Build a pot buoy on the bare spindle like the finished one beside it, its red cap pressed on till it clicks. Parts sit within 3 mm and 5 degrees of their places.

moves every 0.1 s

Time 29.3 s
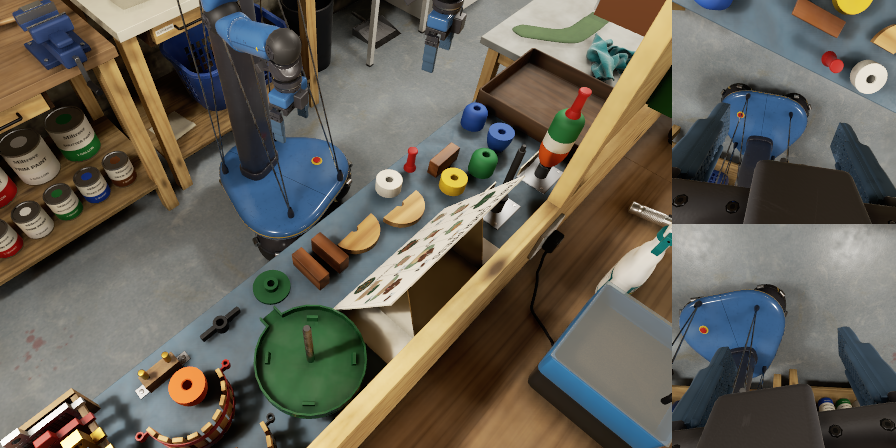C555 R471711472500600500449500414094e425673535 L560680500500600500449500414094e520646565

hold
B502498499
B506491495
B512482489
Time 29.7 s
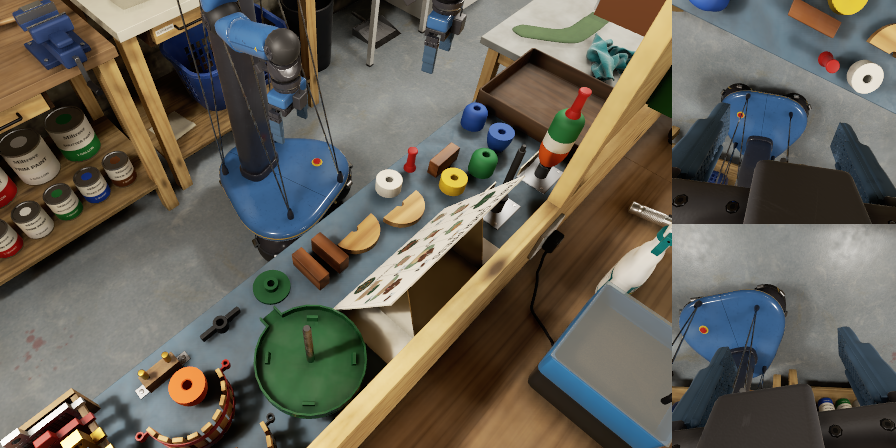C555 R470711471500600499448500414094e425673534 L560680499500600500448500414094e520646563

B517472484
B522464480
B526458476
B529453473
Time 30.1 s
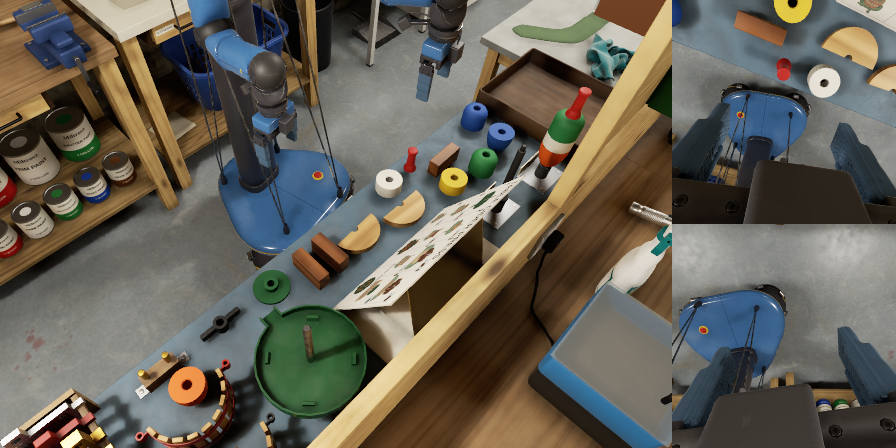C555 R462711448500600500442500418094e422673518 L554680469500600500442500418094e519646541

B531450471
B533448470
B533447470
B532448470
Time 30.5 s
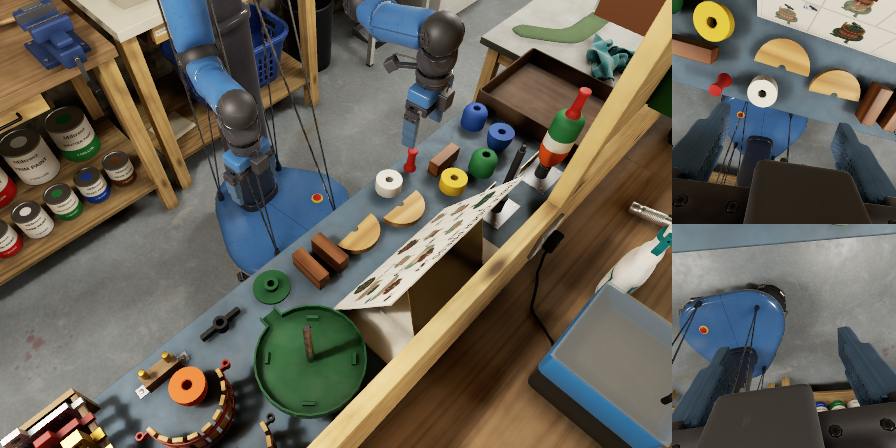C555 R451711423500600500436500423094e417673492 L544680437500600500436500423094e515646507

B530451471
B528455474
B525460477
B520467481
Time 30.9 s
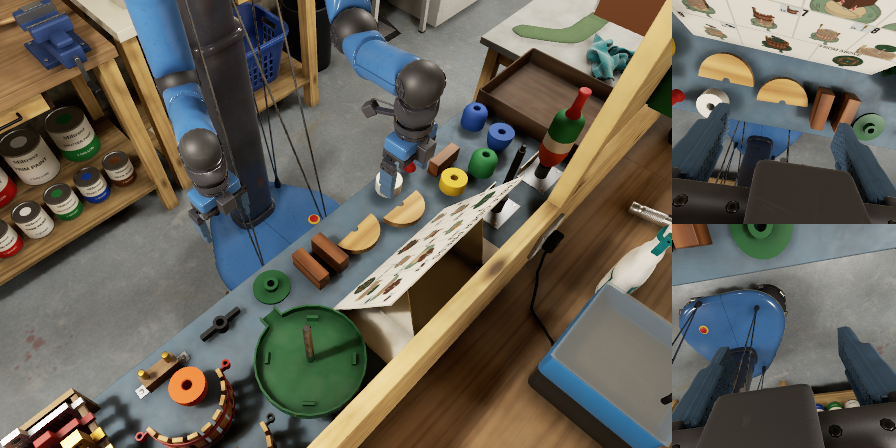C555 R437712396500600500429500429094e409673471 L530681401500600500429500429094e508646477

B515476486
B510485491
B505493495
hold
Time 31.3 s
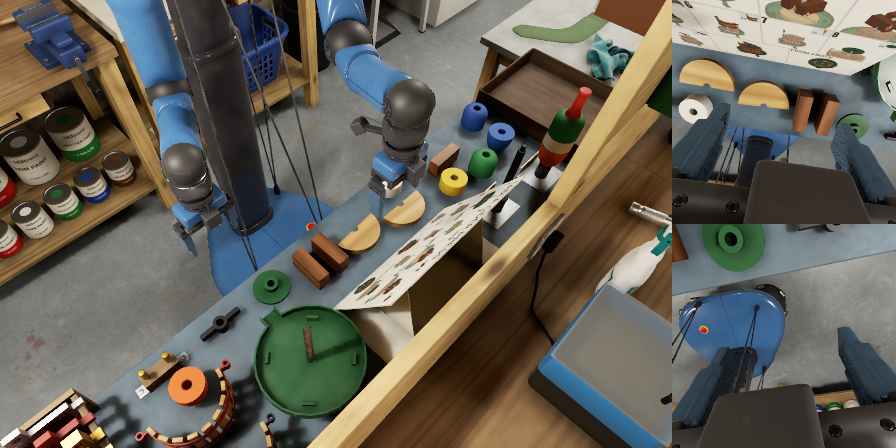C555 R432711389500600500428501431094e406673463 L526681392500600500428500431094e505646466

hold
hold
hold
hold
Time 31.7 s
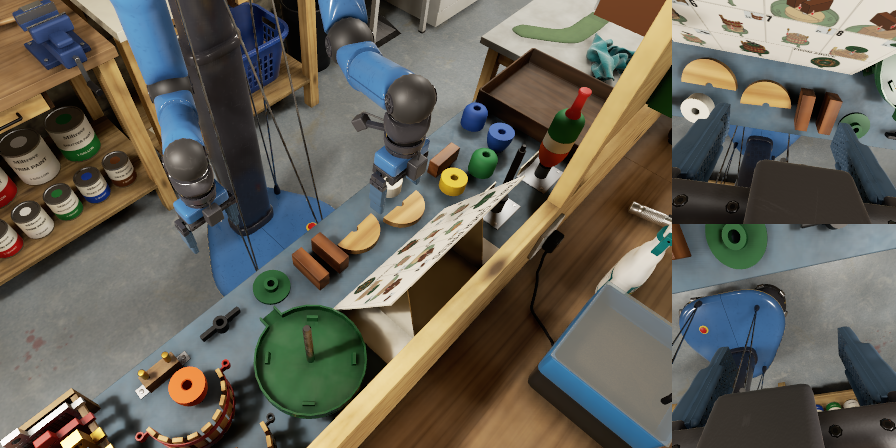C555 R433711391500600500428500431094e406673463 L527680393500600500428500431094e505646466

R498503491498500498500 B500500500
R496505483496499496500
R493507473494499494500
R491509464491499492500
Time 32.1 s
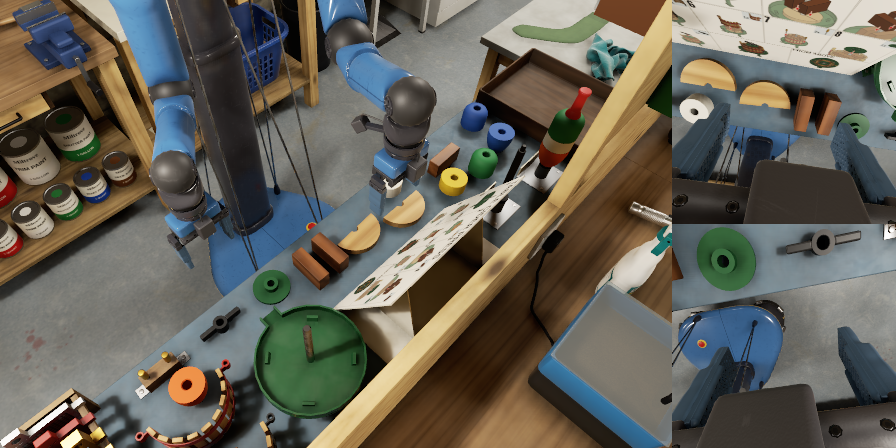C555 R430714381508599493428500430094e407673462 L527680393500600500428500431094e505646466

R490512457490498490500
R489513453489498489500
R489513452489498489500
R489512453489498489500
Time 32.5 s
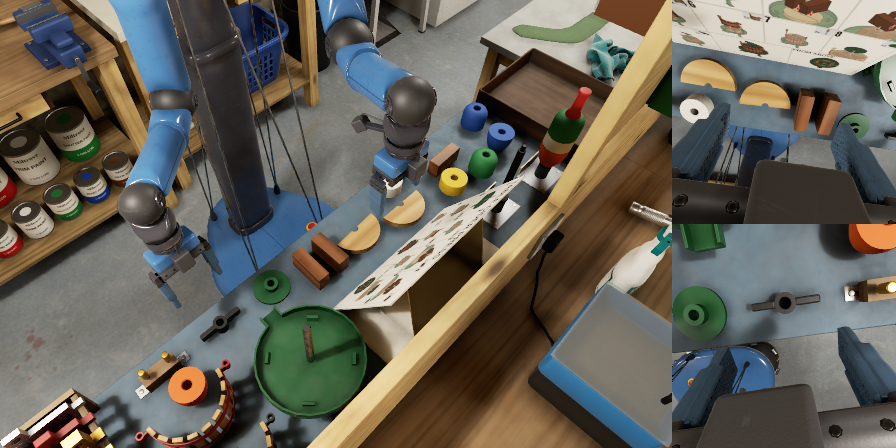C555 R426720361524595478431501428094e409673455 L527680393500600500428500431094e505646466

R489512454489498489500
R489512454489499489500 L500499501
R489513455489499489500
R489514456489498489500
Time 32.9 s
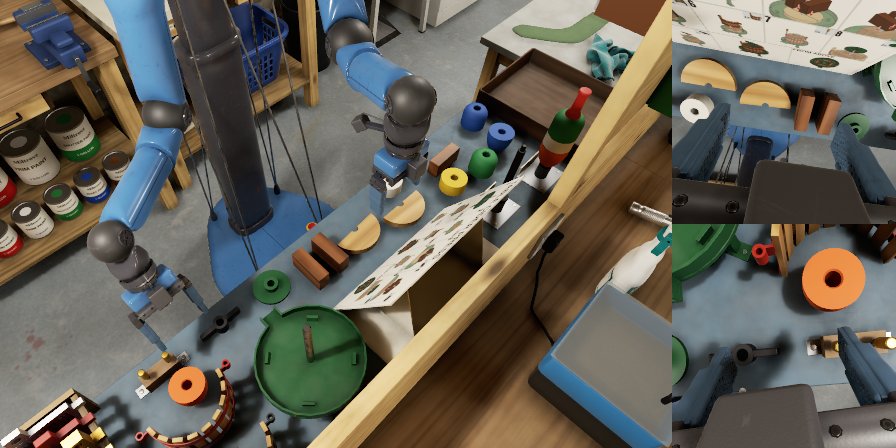C555 R421725341540584464433501426094e408673443 L527680393500600500428500431094e505646466

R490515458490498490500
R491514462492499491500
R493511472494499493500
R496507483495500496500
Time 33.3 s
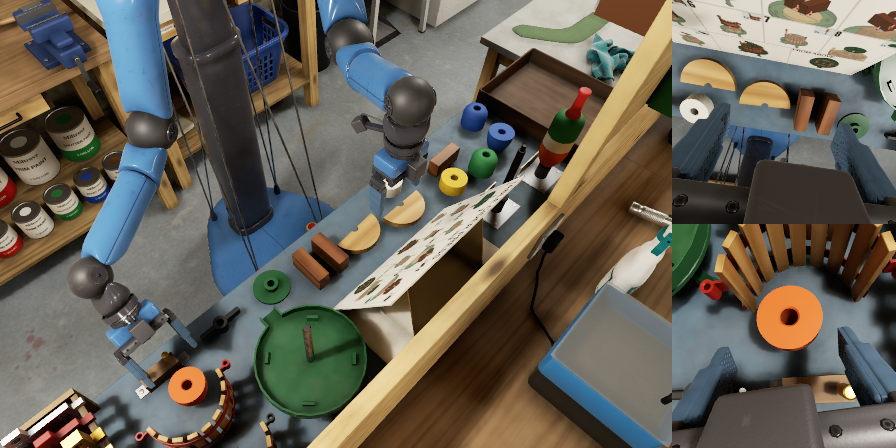C555 R417731326551574457434501425094e404670429 L526680393500600500428500431094e505646466

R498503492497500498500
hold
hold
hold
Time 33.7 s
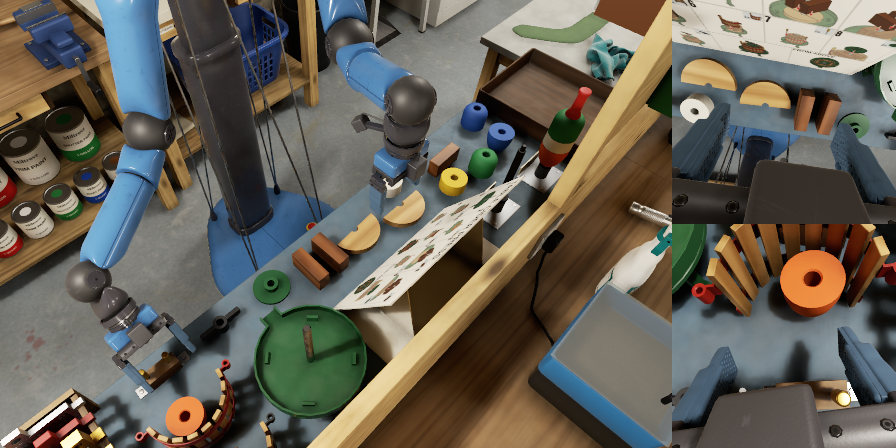C555 R417731325551573455434500425094e403669427 L527680393500600500428500431094e505646466

hold
hold
R501498499500503500492
R503495497500506501500
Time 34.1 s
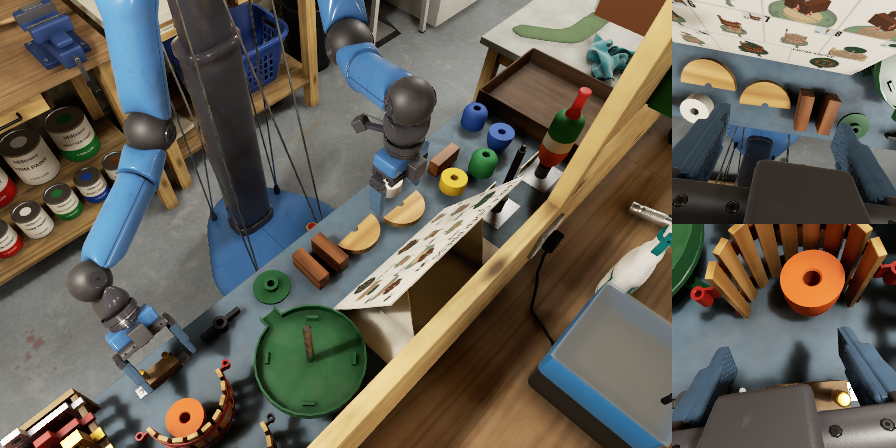C555 R417731324550573454432500427094e404669428 L526680393500600500428500431094e505646466

R504492494501510501500
R505490492501514501500
R506490491501516501500
R506489491501517501500
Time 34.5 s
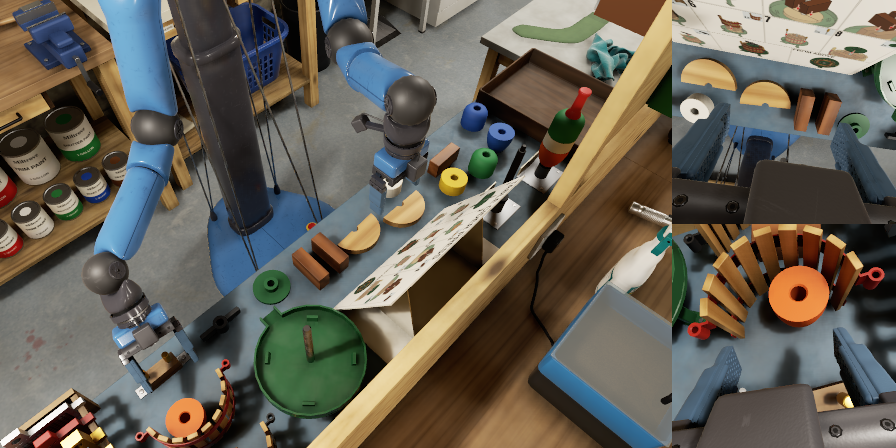C555 R419727321540575447420500440086e406670431 L527680393500600500428500431094e505646466

R505489491501518501500
R505490491502518501500
R506494491502517501500
R506500491501517500500
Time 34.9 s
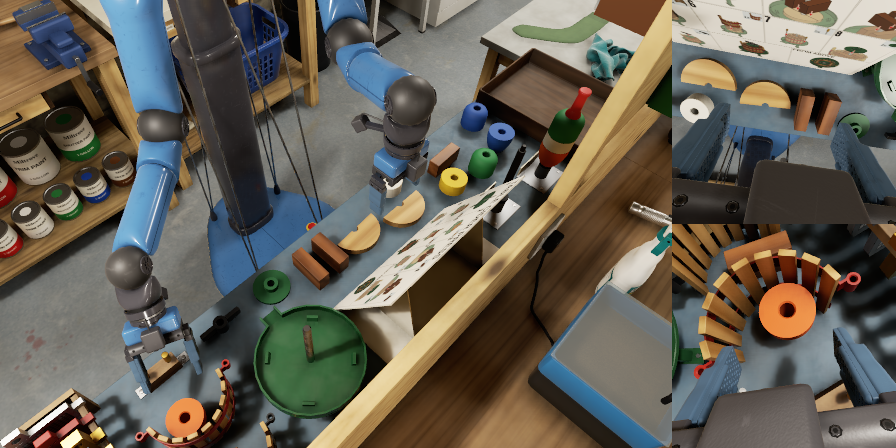C555 R422724317521577440406500466086e409671432 L526680393500600500428500431094e505646466

R505506492501516500500
R504510493501515500500
R504511495501511500500
R503509497500507500500
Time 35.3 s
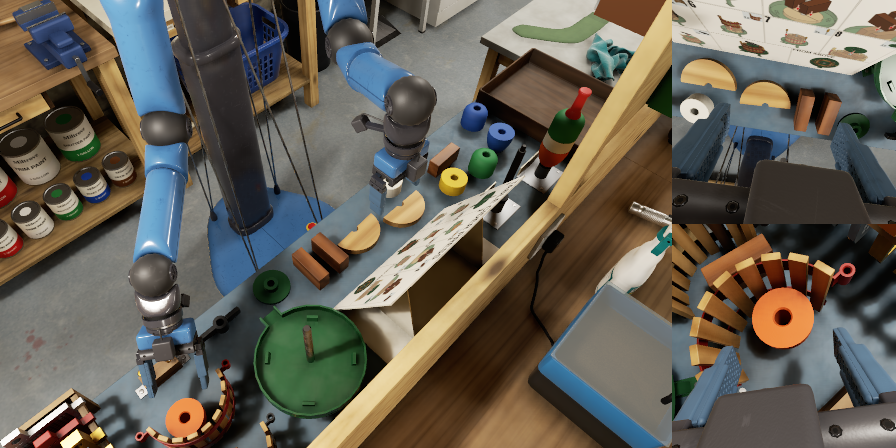C555 R424728314509578438401500485086e411670430 L527680393500600500428500431094e505646466

R501504499500504500500
hold
hold
R500505495
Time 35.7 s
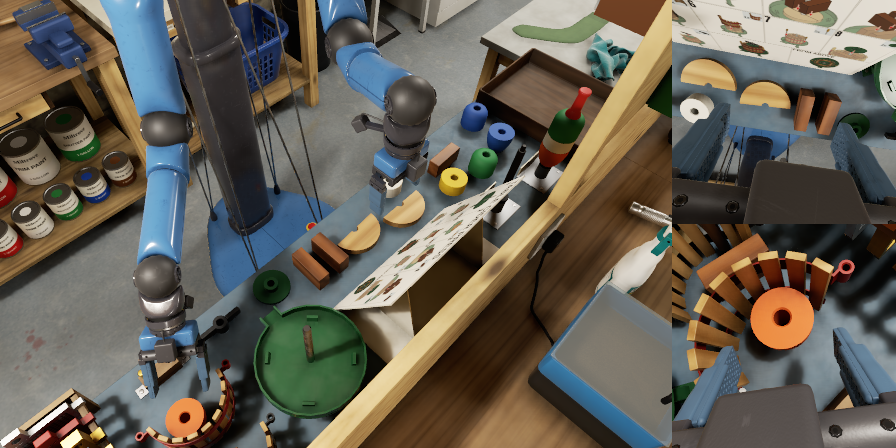C555 R424729314508578438401500488086e412670429 L526680393500600500428500431094e505646466

R501511490
R501515488
R502516487
R502516488
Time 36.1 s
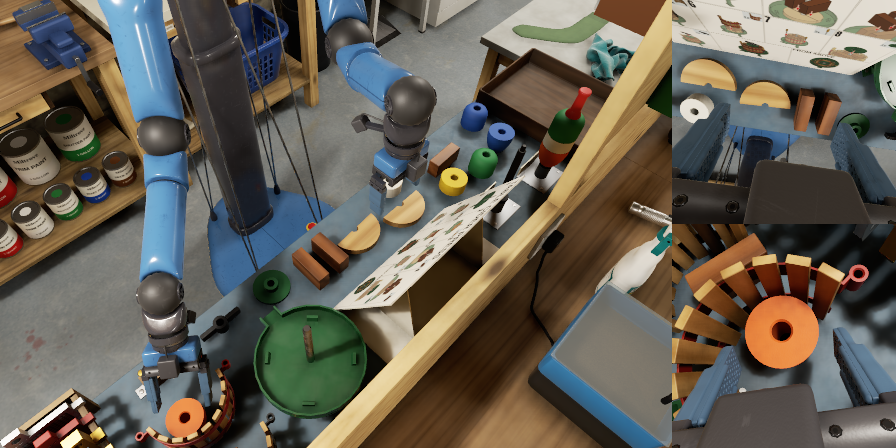C555 R424736308508578438401500488086e412668422 L527680393500600500428500431094e505646466

R501514489
R501512490
R501510492500499501460
R501506495500499501460
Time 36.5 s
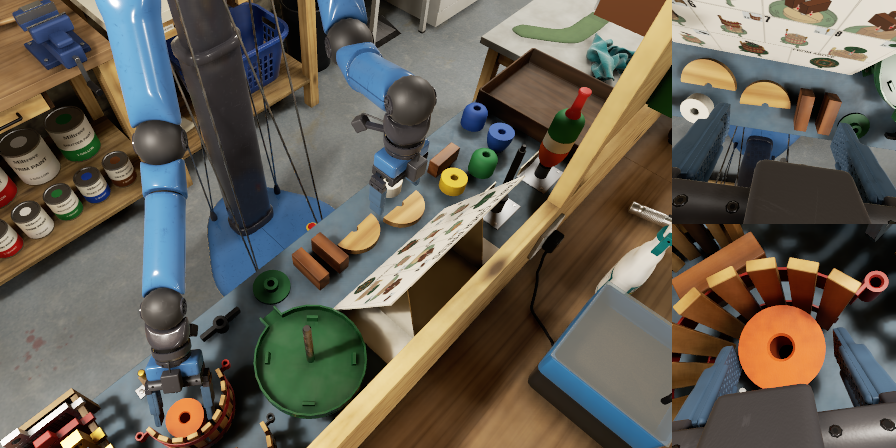C555 R425741304508578438401500487086e413664414 L526680393500600500428500431094e505646466

R500503498500500500460
R500500500500500500460
R500499500500500500460
R500499500500500500490
R500499500500500500490
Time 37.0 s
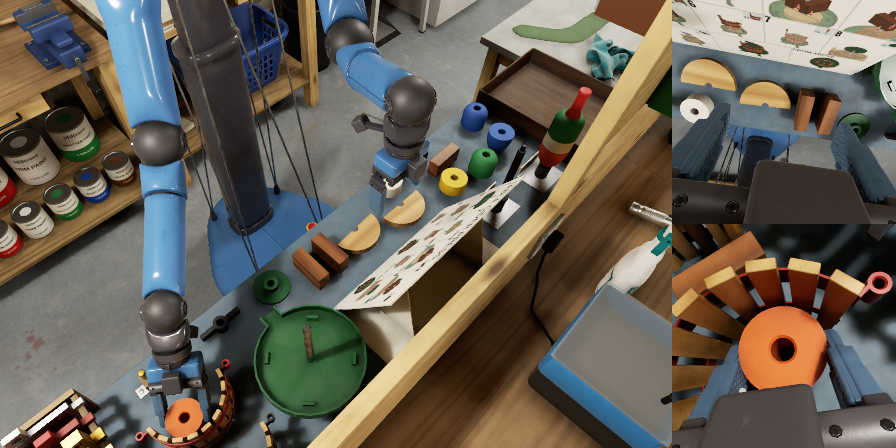C555 R425741303508578438401499487070e413664413 L526680393500600500428500431094e505646466

R500500500500500500490
hold
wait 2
R500499501
hold
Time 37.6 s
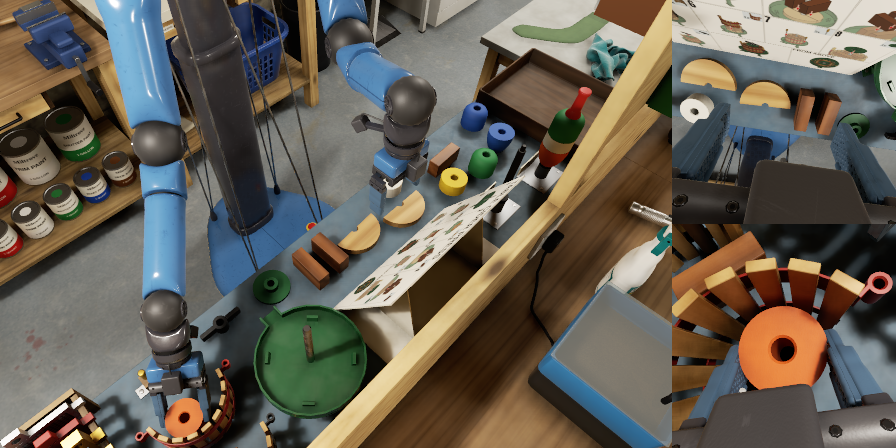C555 R425741303508578438401499487070e413664413 L526680393500600500428500431094e505646466

hold
hold
R498493504
R496484507500500499500
R495472508
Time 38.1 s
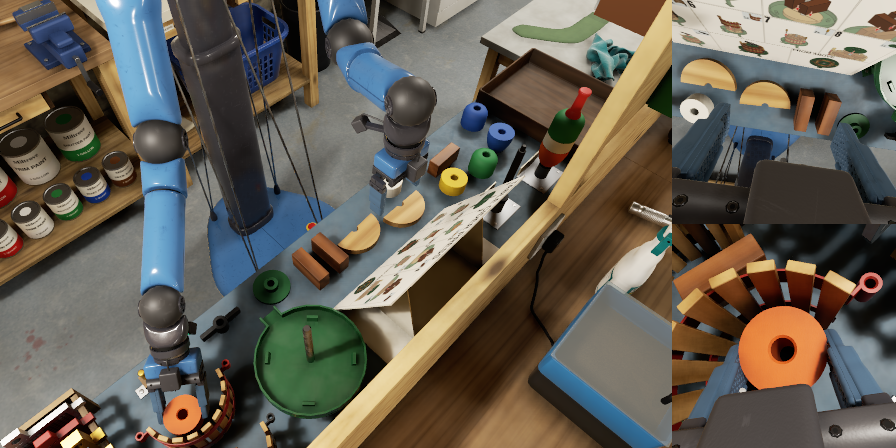C555 R424738305508578438401500487070e413665417 L527680393500600500428500431094e505646466

R497461506
R500455506
R505454508500499500500
R515460515500496500500
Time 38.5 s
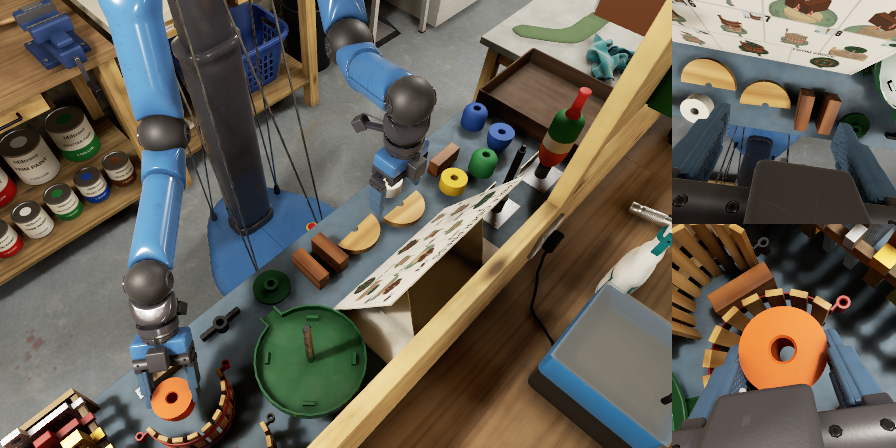C555 R424722308509578438401500487070e412668424 L526680393500600500428500431094e505646466

R525469523500493500500
R533478530500491500500
R537485533500490500500
R538488534500489500500
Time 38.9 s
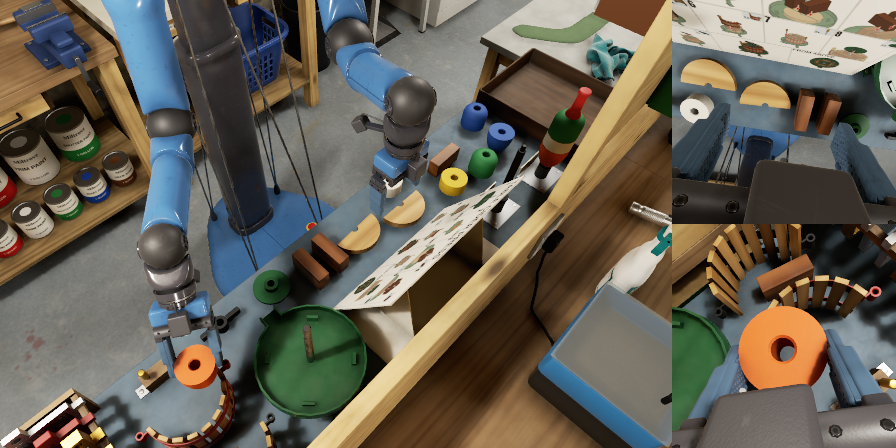C555 R435709318515578439403500476070e413671434 L527680393500600500428500431094e505646466

R537488534500489500500
R537488533500490500500
R538488533500490500500
R538488534500489500500
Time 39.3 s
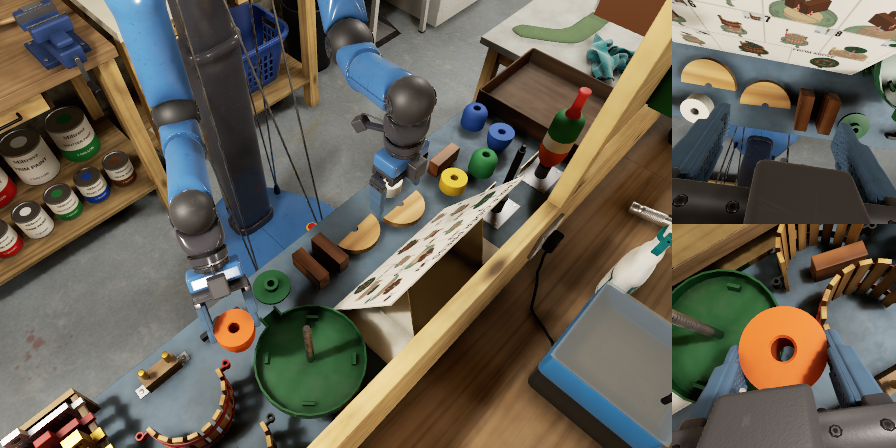C555 R454703335525578442408499460070e413673443 L526680393500600500428500431094e505646466

R537488534500489499500
R537488534501490499500
R537488534501490500500
R535488532500490500500
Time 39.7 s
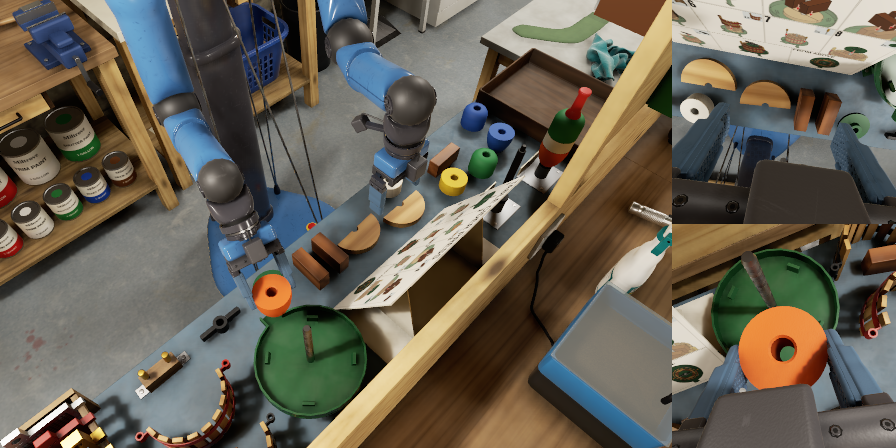C555 R470698350534578447416500446070e413673448 L526680393500600500428500431094e505646466

R532490529500491499500
R524493522500493499500
R516495514500495500500
R508497507
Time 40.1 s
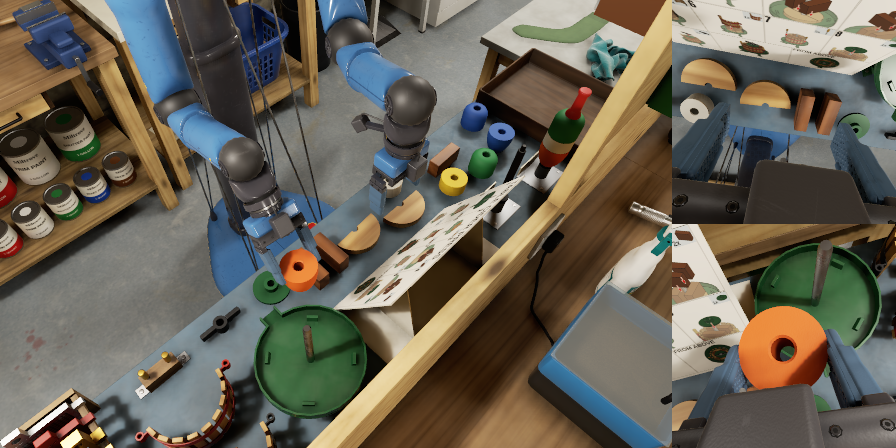C555 R481695359539578451422500438070e412673450 L527680393500600500428500431094e505646466

hold
hold
hold
B500503502
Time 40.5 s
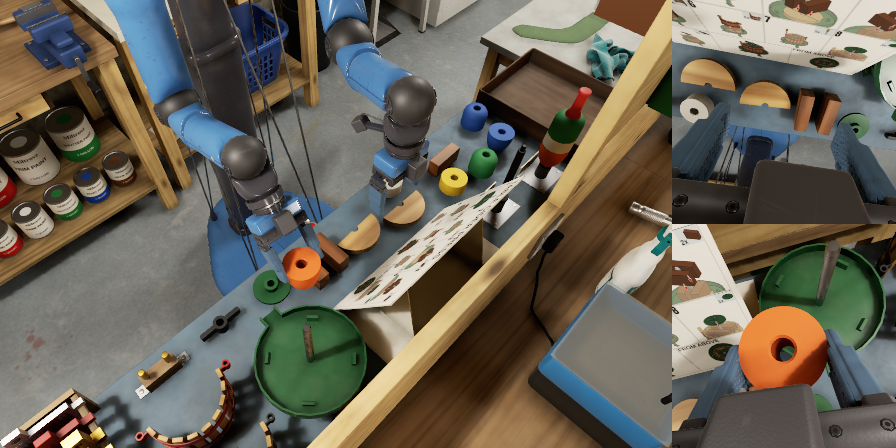C555 R482694360540578451422500437070e413673450 L526680393500600500428500431094e505646466

B500511507
B499522514
B499534521
B499544527
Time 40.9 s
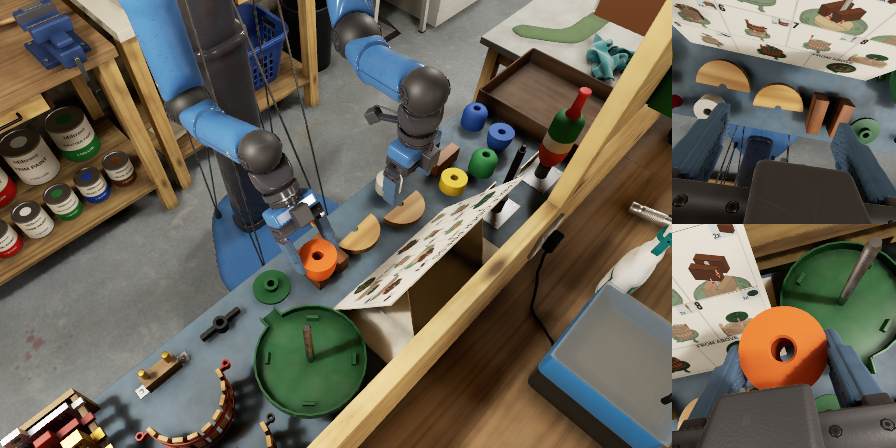C555 R490695365542578453424501435070e421673455 L533680399501600501430501429094e513646475

B498551532
B497556535
B497558537
B497556536
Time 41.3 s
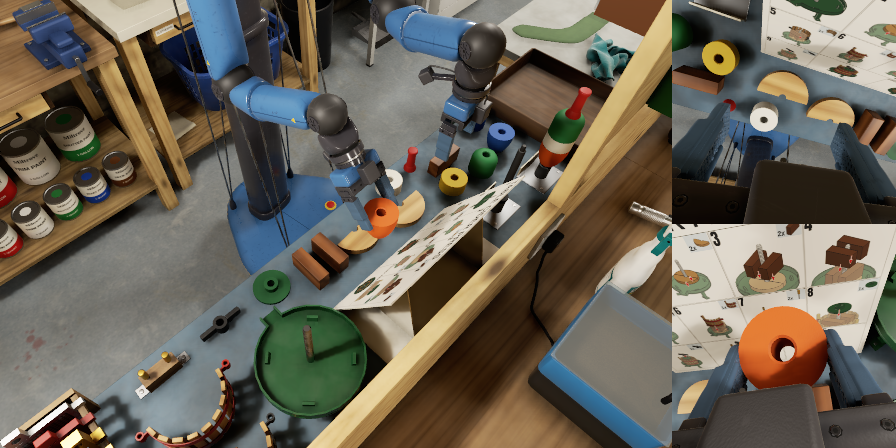C555 R525694394546578457432500426070e443673472 L564680432500600500438500421094e532646501

B497552534
B498547531
B499540526
B499531520
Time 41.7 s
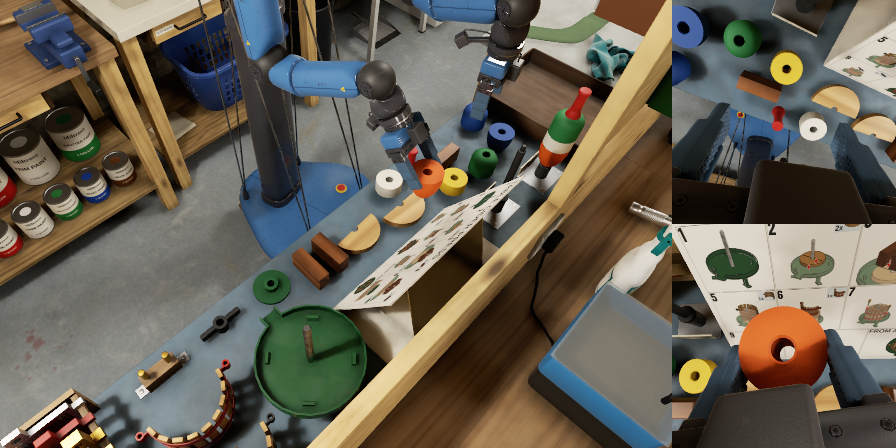C555 R549694419550578462440499420070e460673488 L585680461500600500446500416094e547646526

B499520513
B500508506
hold
hold
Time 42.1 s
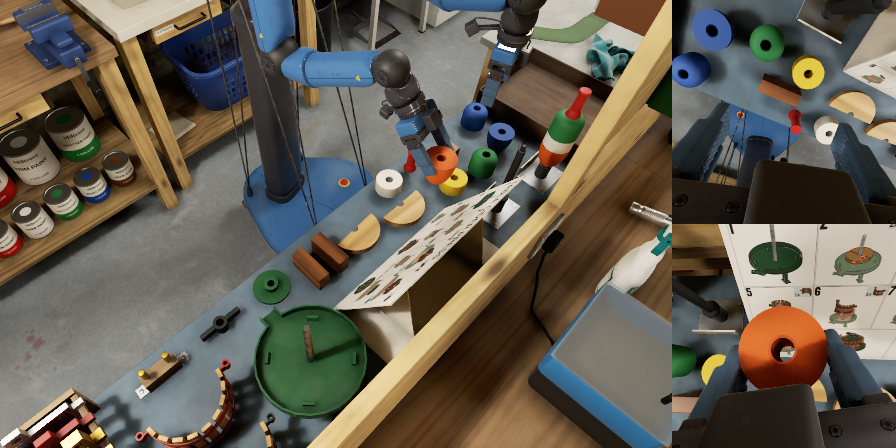C555 R555694426551578463442499419070e465673493 L590680469500600500448499414094e550646533

hold
hold
hold
hold
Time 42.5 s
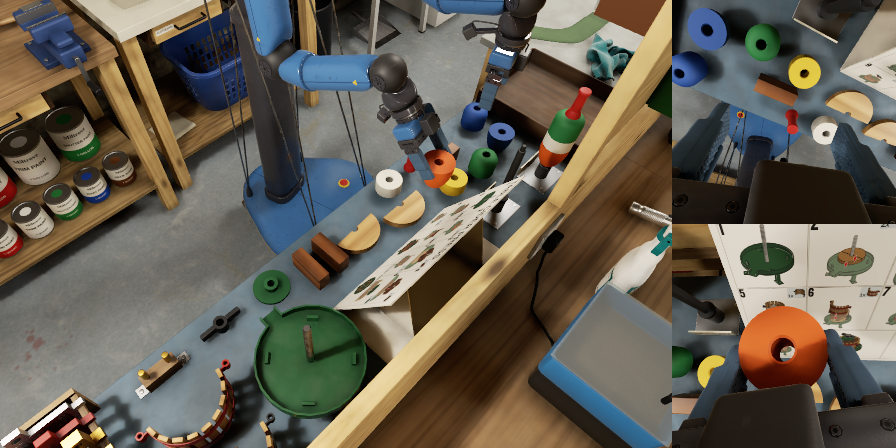C555 R555694424551578463442500419070e464673492 L589680467500600500448500414094e550646532

hold
hold
hold
R506496501500499500500 L501501502499502498500
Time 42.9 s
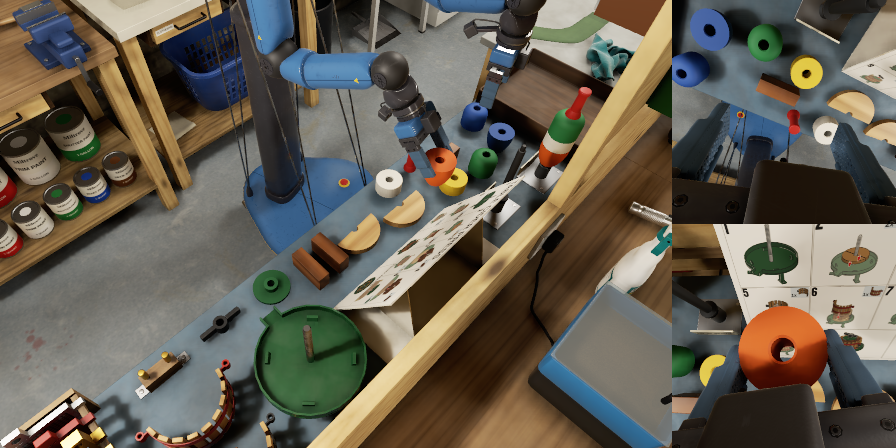C555 R555694425551578463442500419070e465673493 L589680468500600500448500414094e550646533

R515490505500498500500 L503503508498505496500
R525483508500496500500 L506505514496509494500
R533477510500495500500 L508507518494512492500
R537474512501495500500 L507507519492513491500
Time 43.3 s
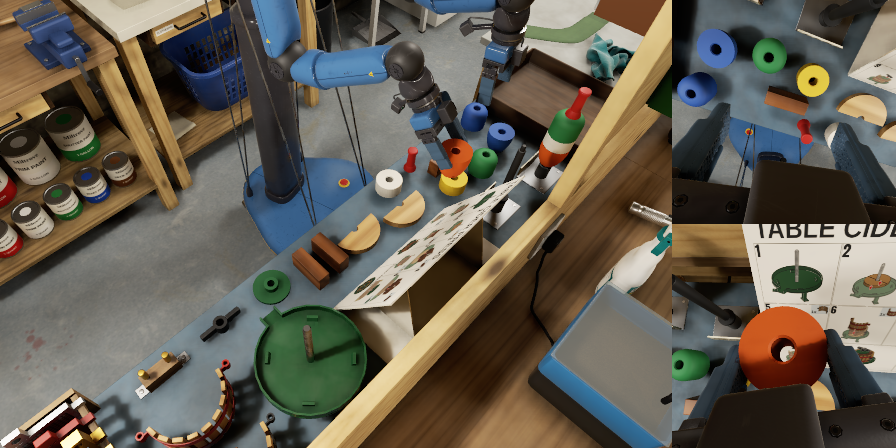C555 R565687427553578466446500416070e472672488 L592682473508599493438500422094e547653540

R539474512501494500500 L506507519492513491500
R540473511500494500500 L507508518492513491500
R540474511500494500500 L507508518491513491500
R542479512500493500500 L506507518490514492500
